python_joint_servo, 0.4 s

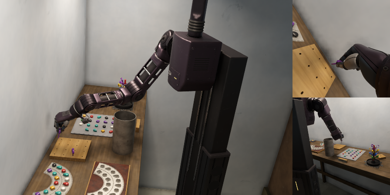R joints 23 15 -28 80 -11 -59 31, 580 -166 940, 15 -22 -96, 99 -5 17, 0, tips 13 36 105, 14 45 106, 6 37 57, -9 34 51, -18 34 46. Torso joints 861. Base. Camera 683 1199 1740, -32 -86 -41, -95 31 10
arm.servo_j([0.401, 0.257, -0.480, 1.396, -0.184, -1.024, 0.546])
arm.gripper.move(0.000)
arm.move_thumb(0.013, 0.036, 0.105)
arm.move_index(0.014, 0.045, 0.106)
arm.move_middle(0.006, 0.037, 0.057)
arm.move_ring(-0.009, 0.034, 0.051)
arm.move_little(-0.018, 0.034, 0.046)
torso.move(0.861)
base.move(0.000, 0.000, 0.000)

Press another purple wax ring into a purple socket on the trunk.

arm.servo_j([0.253, 0.398, -0.398, 1.702, -0.099, -1.141, 0.523])
arm.move_thumb(0.014, 0.042, 0.103)
arm.move_index(0.015, 0.039, 0.104)
arm.move_ring(-0.009, 0.035, 0.052)
arm.move_little(-0.017, 0.034, 0.046)
